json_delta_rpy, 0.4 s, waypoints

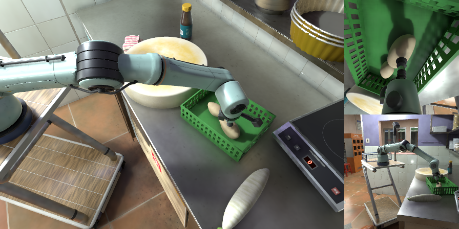R 999 204 870, 12 22 -97, -2 -97 -23, 40. Camera 935 -281 1553, -19 56 -81, 96 28 -4

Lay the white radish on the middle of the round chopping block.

{"arm": {"position": {"x": -0.6, "y": -48.4, "z": 54.4}, "rotation": {"roll": -7.6, "pitch": -5.0, "yaw": 3.9}}}
